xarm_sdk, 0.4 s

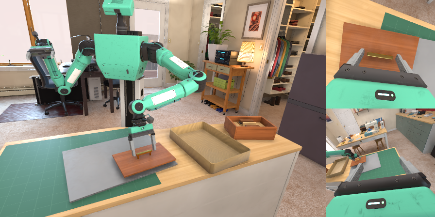R 413 -348 1153, 78 57 -28, 57 -82 -8, 110. L 622 351 788, 29 28 -91, 69 -73 0, 96. Base. Camera 1338 579 1293, -91 -19 -36, -22 97 5
right.set_servo_cartesian([412.6, -348.0, 1153.2, -163.8, -73.3, 19.2])
right.set_gripper_position(850)
left.set_servo_cartesian([622.0, 350.9, 788.0, 180.0, -23.8, 43.5])
left.set_gripper_position(740)
base.move(0.0, 0.0, 0.0)

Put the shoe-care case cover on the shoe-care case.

right.set_servo_cartesian([412.3, -348.0, 1153.2, -163.8, -73.3, 19.1])
left.set_servo_cartesian([622.6, 351.3, 779.8, 180.0, -23.8, 43.0])
